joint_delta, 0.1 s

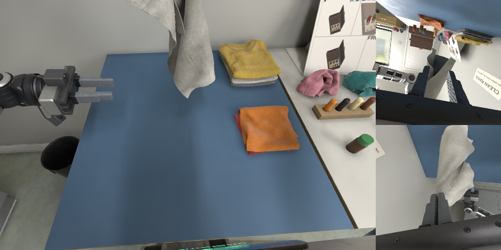R joints 103 22 -55 94 86 -102 -21, 458 -28 520, 43 34 -84, -89 1 -45, 2. L joints 35 57 -46 92 146 -60 -91, 444 152 241, 7 -99 -14, 100 8 0, 34. Torso joints 444. Base. Head -5 55. Camera 112 -6 546, 57 -5 -82, -9 -100 0

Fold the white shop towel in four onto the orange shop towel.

B500500500
